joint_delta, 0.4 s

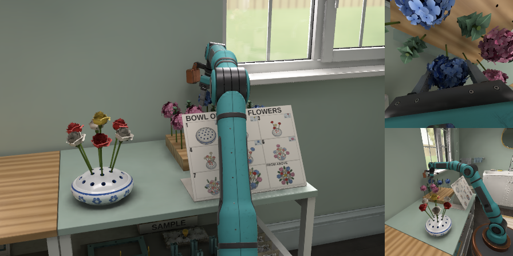R joints -1 26 64 9 82 -56, 958 58 962, 11 17 -98, -83 56 0, 76. Base. Camera -901 122 1423, 95 0 -30, 0 -100 -1

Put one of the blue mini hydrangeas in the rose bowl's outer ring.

R465475440453570561498 B500500500
